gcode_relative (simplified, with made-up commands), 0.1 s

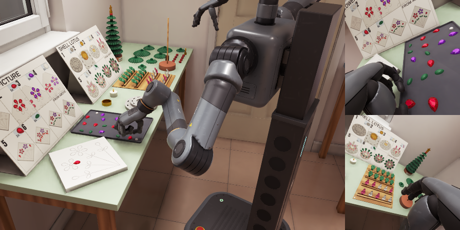R 418 -299 1096, 0 1 -100, 100 0 0, 96, tips 17 -13 122, 29 106 123, 6 107 125, -18 107 121. L 420 279 785, 6 -5 -100, -69 -72 0, 11, tips 17 -27 107, 26 -66 109, 6 -44 75, -13 -40 67. Camera -252 1021 1455, 46 -73 -50, -83 -55 3

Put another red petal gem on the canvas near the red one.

T2 G91 G1 X-0.9 Y0.2 Z-7.0 A-0.2 B0.1 C0.1 S11.3
